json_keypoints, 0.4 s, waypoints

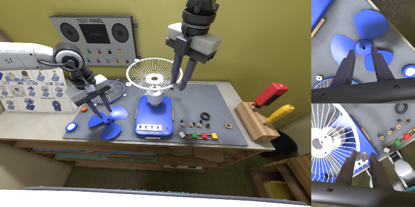R 453 -66 251, 5 6 -100, -70 -71 -8, 31. L 419 251 100, 0 0 -100, -78 62 0, 37. Camera 148 3 490, 65 3 -76, 4 -100 0
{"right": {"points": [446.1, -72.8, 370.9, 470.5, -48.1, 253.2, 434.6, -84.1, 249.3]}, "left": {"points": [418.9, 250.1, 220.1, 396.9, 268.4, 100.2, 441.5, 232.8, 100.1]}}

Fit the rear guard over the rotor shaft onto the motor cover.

{"right": {"points": [445.2, -75.0, 371.8, 459.7, -60.1, 253.2, 445.6, -74.2, 251.4]}, "left": {"points": [418.3, 251.4, 209.6, 396.0, 269.3, 89.6, 440.8, 234.0, 89.6]}}
